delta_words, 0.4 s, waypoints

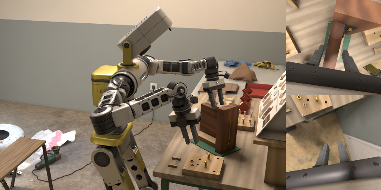R 184 614 1213, 30 95 -7, 85 -30 -43, 24. L 373 637 1661, 20 94 -28, -81 0 -58, 50. Base. Camera 1667, 0 33 94, 100 0 0

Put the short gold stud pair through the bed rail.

R right 0 L left 19 up 89 away 4 tipaway 0 B500500500
